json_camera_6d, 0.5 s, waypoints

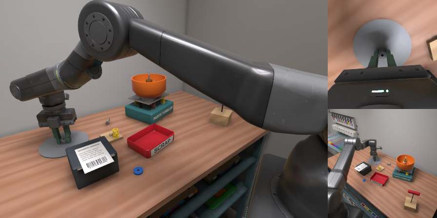R -379 118 664, 0 91 42, 98 -7 17, 23. Base. Camera 402, 0 -91 -42
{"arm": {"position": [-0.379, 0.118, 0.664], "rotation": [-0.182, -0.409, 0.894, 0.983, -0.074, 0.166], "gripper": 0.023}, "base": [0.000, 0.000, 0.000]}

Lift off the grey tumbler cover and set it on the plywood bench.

{"arm": {"position": [-0.378, 0.119, 0.664], "rotation": [-0.183, -0.409, 0.894, 0.983, -0.075, 0.167], "gripper": 0.048}, "base": [0.000, 0.000, 0.000]}
